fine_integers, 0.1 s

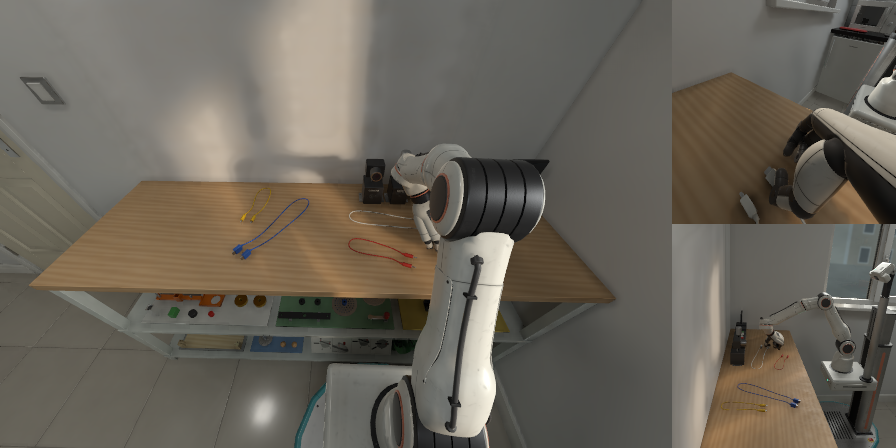R 557 -203 16, 23 -41 -88, -95 -31 -10, 12, tips 24 43 154, 25 91 156, 9 62 105, -14 57 94, -31 56 85. Base. Camera 22 159 614, 71 2 -71, 3 -100 0
55651,-20284,1556,23045,-17140,6526,1230,2417,4277,15407,2486,9060,15617,878,6213,10528,-1367,5723,9389,-3059,5563,8490,0,0,0

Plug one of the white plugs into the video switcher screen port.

54922,-20237,908,22876,-16754,5998,1216,2414,4323,15407,2481,9028,15605,862,6163,10473,-1373,5754,9313,-3001,5554,8416,-8,14,2
